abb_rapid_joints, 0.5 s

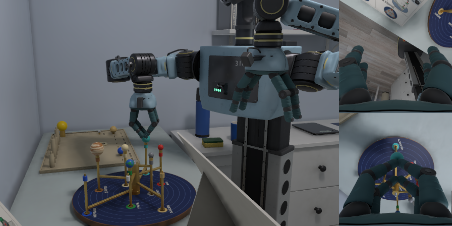R joints 80 56 -76 131 90 -99 -54, 352 -168 168, -1 -1 -100, -61 79 -1, 0, tips 19 -2 129, 19 11 131, -19 11 130, -19 -2 130. L joints 114 69 -85 120 -69 108 -35, 369 264 307, 0 0 -100, 0 -100 0, 112, tips 19 66 131, 19 -66 131, -19 -66 131, -19 66 131. Torso joints 721. Base. Camera 1007 615 448, -69 -70 -21, -71 70 0
T_ROB_R: MoveAbsJ [79.9,56.3,-75.7,131.0,89.8,-98.7,-53.5], vmax, fine, tool0;
T_ROB_R: g_MoveTo 0.0;
T_ROB_R: Set_thumb [18.8,-2.4,129.2];
T_ROB_R: Set_index [18.6,10.7,131.0];
T_ROB_R: Set_middle [-18.6,10.8,130.1];
T_ROB_R: Set_ring [-18.6,-1.6,129.7];
T_ROB_L: MoveAbsJ [113.5,68.5,-85.3,119.7,-68.5,108.4,-34.9], vmax, fine, tool0;
T_ROB_L: g_MoveTo 111.7;
T_ROB_L: Set_thumb [18.6,66.1,131.0];
T_ROB_L: Set_index [18.6,-66.1,131.1];
T_ROB_L: Set_middle [-18.6,-66.1,131.1];
T_ROB_L: Set_ring [-18.6,66.1,131.0];
Set_torso [720.7];
Set_base [0.0,0.0,0.0];

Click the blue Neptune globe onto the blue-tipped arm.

T_ROB_R: MoveAbsJ [81.8,65.4,-70.8,131.8,95.0,-100.9,-52.2], vmax, fine, tool0;
T_ROB_R: g_MoveTo 34.7;
T_ROB_R: Set_thumb [18.8,-25.5,131.1];
T_ROB_R: Set_index [18.6,25.5,130.9];
T_ROB_R: Set_middle [-18.6,25.9,131.0];
T_ROB_R: Set_ring [-18.6,-25.2,130.7];
T_ROB_L: MoveAbsJ [113.8,68.6,-85.1,119.9,-68.2,108.6,-34.7], vmax, fine, tool0;
Set_base [0.0,0.1,0.0];
